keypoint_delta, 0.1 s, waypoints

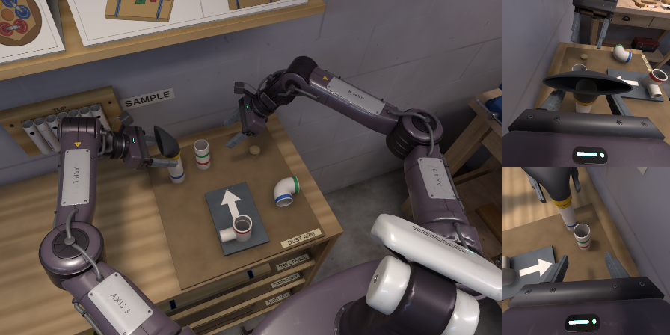R -36 773 643, -64 76 -7, -12 0 99, 70. L -200 769 570, 78 54 30, 37 -1 -93, 78. Base. Camera 921, 3 83 56, 100 -3 0

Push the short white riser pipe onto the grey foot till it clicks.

R465516489499500500501500501 L488493496500500500500500500 B500500500
